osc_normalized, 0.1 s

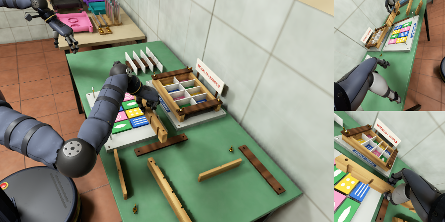R 576 -310 157, -1 0 -100, 98 -18 -1, 14, tips 15 32 124, 24 62 125, 7 62 125, -10 42 56, -22 41 51. L 460 269 173, 1 0 -100, -57 82 -1, 96, tips 15 9 124, 24 -102 125, 6 -102 125, -10 -41 66, -21 -39 60. Base. Camera 181 -884 801, 48 55 -68, 80 -59 9

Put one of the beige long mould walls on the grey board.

[0.078, 0.132, 0.009, 0.000, 0.000, 0.000, 1.00, 0.000, 0.000, 0.000, 0.000, 0.000, 0.000, 0.000, 0.000, 0.000, 0.000, 0.000, 0.000, 0.000, 0.000, 0.000, 0.000, 0.000, 0.000, 0.000, 0.000, 0.000, -0.99, 0.000, 0.000, 0.000, 0.000, 0.000, 0.000, 0.000, 0.000, 0.000, 0.000, 0.000, 0.000, 0.000, 0.000, 0.000, 0.000, 0.000, 0.000]
